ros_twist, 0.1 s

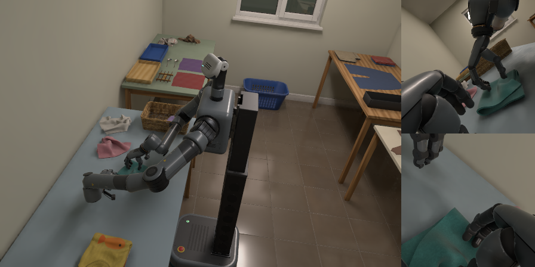R 460 68 852, -1 -1 -100, 100 -3 -1, 40, tips 17 19 124, 26 76 125, 6 77 124, -15 75 122. L 525 239 878, 2 -54 -84, -3 84 -54, 40, tips 17 -19 124, 26 -75 124, 6 -75 125, -15 -75 121. Base. Camera -18 1423 2098, 7 -82 -57, -98 -15 9

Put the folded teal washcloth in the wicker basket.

right_twist: {linear: {x: 0.002, y: -0.025, z: 0.031}, angular: {x: 0.03, y: -0.03, z: 0.46}}
right_gripper: {position: 0.051}
right_thumb: {thumb_x: 0.000, thumb_y: 0.000, thumb_z: 0.000}
right_index: {index_x: 0.000, index_y: 0.000, index_z: 0.000}
right_middle: {middle_x: 0.000, middle_y: 0.010, middle_z: 0.000}
right_ring: {ring_x: 0.000, ring_y: 0.000, ring_z: 0.000}
left_twist: {linear: {x: 0.000, y: 0.000, z: 0.000}, angular: {x: 0.00, y: 0.00, z: 0.00}}
left_gripper: {position: 0.040}
left_thumb: {thumb_x: 0.000, thumb_y: 0.000, thumb_z: 0.000}
left_index: {index_x: 0.000, index_y: 0.000, index_z: 0.000}
left_middle: {middle_x: 0.000, middle_y: 0.000, middle_z: 0.000}
left_ring: {ring_x: 0.000, ring_y: 0.000, ring_z: 0.000}
cmd_vel: {linear: {x: 0.000, y: 0.000}, angular: {z: 0.00}}
